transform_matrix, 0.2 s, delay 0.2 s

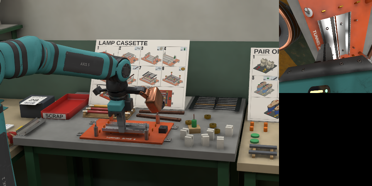R 586 12 38, 15 5 -99, 94 30 15, 4. Camera -598 -880 598, 79 54 -28, 55 -83 -4
matrix: -0.306 0.941 0.146 0.586 0.952 0.302 0.047 0.012 0.000 0.153 -0.988 0.038; gripper: 0.004

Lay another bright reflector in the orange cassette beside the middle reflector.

matrix: -0.306 0.941 0.147 0.586 0.952 0.302 0.047 0.011 0.000 0.154 -0.988 0.028; gripper: 0.000
